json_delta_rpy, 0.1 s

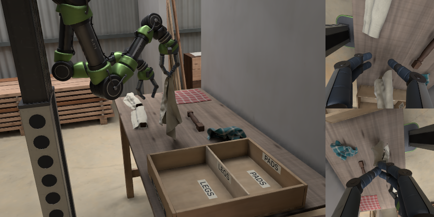R 464 -34 356, 0 0 -100, -99 13 0, 0, tips 0 -5 146, 12 5 147, -12 3 146. L 398 171 191, 1 -14 -99, 100 9 0, 36, tips 0 27 146, 12 -26 147, -12 -26 146. Base. Camera 103 -1332 685, 23 91 -35, 97 -26 -4

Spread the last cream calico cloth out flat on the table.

{"right": {"position": {"x": 3.8, "y": 6.7, "z": 1.0}, "rotation": {"roll": 0.0, "pitch": -0.2, "yaw": -1.4}}, "left": {"position": {"x": -0.4, "y": 1.1, "z": 0.1}, "rotation": {"roll": 0.1, "pitch": 0.0, "yaw": 0.8}}}
